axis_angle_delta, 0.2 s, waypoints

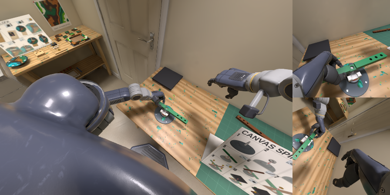R 481 -78 333, 38 -13 -91, 31 95 0, 47, tips 15 5 124, 14 89 125, 6 43 74, -10 40 66, -21 39 59. L 406 128 102, -2 -46 -89, -99 11 -4, 8, tips 16 -32 124, 15 -64 125, 7 -45 62, -10 -43 56, -22 -42 51. Base. Head 34 57. Camera 91 39 675, 45 30 -84, 56 -83 0

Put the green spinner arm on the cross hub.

right position: 0.0 0.0 0.0; gripper: 4.7; thumb: 0.0 0.0 0.0; index: 0.0 -0.1 0.0; middle: 0.0 0.0 0.0; ring: 0.0 0.0 0.0; little: 0.0 0.0 -0.1
left position: 0.0 0.0 -1.3; rotation: -0.94 -0.29 0.20 0.1; gripper: 0.0; thumb: 0.5 -3.6 -1.7; index: 0.7 3.6 -1.8; middle: 0.0 0.0 0.0; ring: 0.0 0.0 0.0; little: 0.1 0.1 0.0
